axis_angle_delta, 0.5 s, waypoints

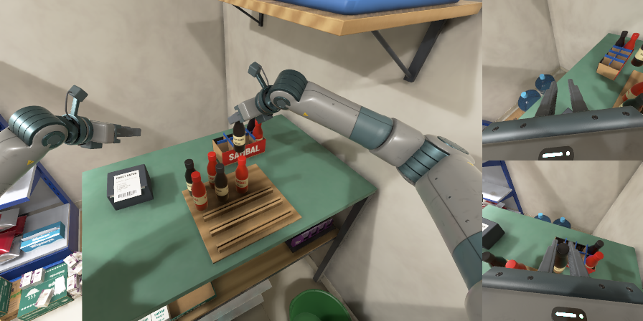R 774 -40 1076, 63 43 -64, 56 -83 0, 25. L 739 288 1066, 77 -29 -57, -34 -94 1, 27. Base. Head -5 42. Camera 140 -6 1462, 74 -6 -67, -8 -100 0

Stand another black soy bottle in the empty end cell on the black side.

right position: 8.8 7.0 1.1; rotation: 0.06 -0.11 0.99 4.3; gripper: 0.0
left position: 0.0 0.0 0.0
base: 0.0 0.0 0.0
